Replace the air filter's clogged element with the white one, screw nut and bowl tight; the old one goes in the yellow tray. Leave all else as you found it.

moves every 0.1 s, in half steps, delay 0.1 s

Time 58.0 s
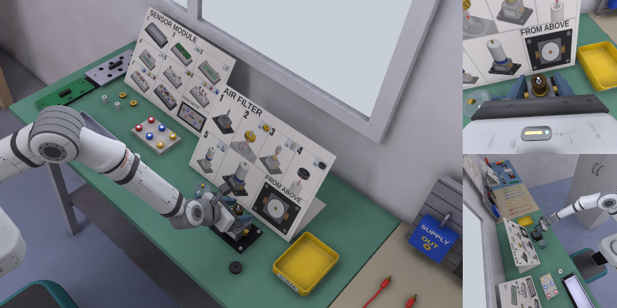C549 R523791461563560549562499421060e421689432

hold
R500500500
hold
R500500500502500500460
R500500500502500500460
R500500500500500500460
hold
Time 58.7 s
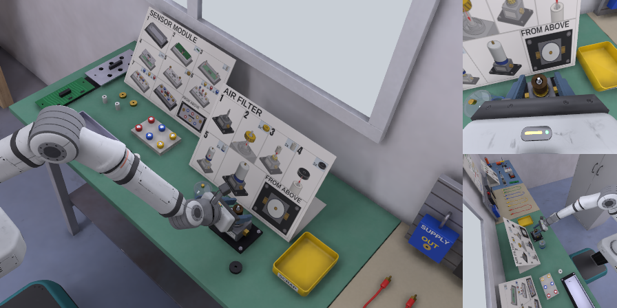C549 R523791461563559550562500421059e421689432

R498498500500500500460
R500500500500500500460
hold
R500500500
R500496500
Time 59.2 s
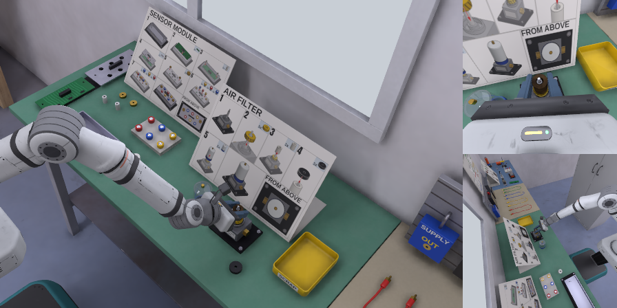C549 R522791461563559550562500421029e421689432

R500480500
R498458502
R498436500
R500428500
R502424498500502502500
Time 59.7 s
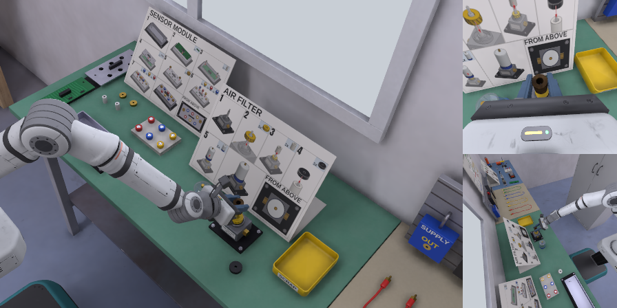C549 R522782461564559549562500421029e418685432

R509428493500504502500
R532452477500506500500
R558482457500508500500
R580510441500510500500
R586520436500510500500
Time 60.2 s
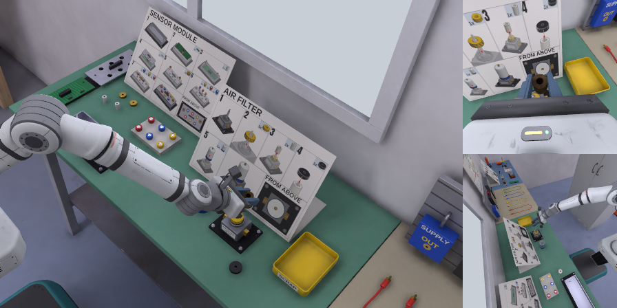C549 R530770456565560546558500418029e414681431

R587524434500510500500
R589526434500512500500
R589528434500512498500
R588528436500512498500
R584536438500512500500
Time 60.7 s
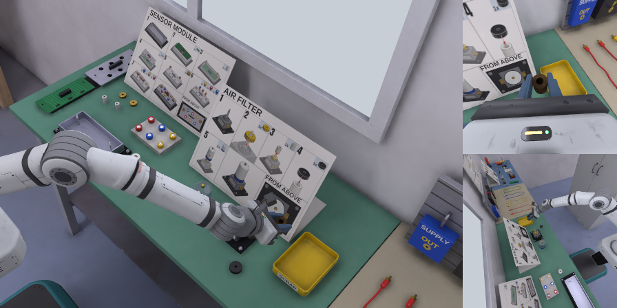C549 R552777440569560540550500414029e427699424

R578548443500512500500
R560568455500510498500
R541578470500508498500
R522570484500506498500
R509552495
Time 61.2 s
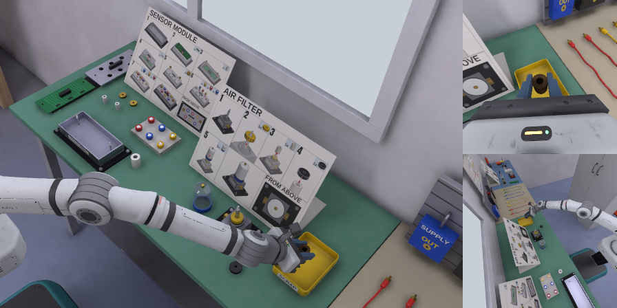C549 R568791429572560535543500410029e437727419

R500526500500502500500
R498512500500502500500
hold
hold
hold
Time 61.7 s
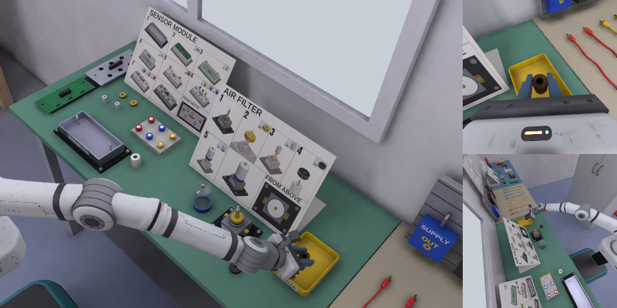C549 R568796428573559533541500409029e438732419

R500498502
hold
R500496502
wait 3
R502516498
R502532498
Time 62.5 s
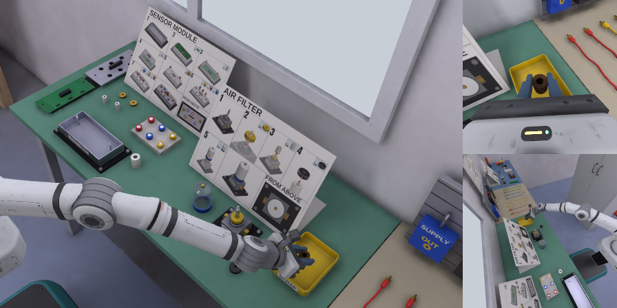C549 R568796428573559533541500409029e438732420

R504546496
R504544496
R502536496
R502526498
R502518498
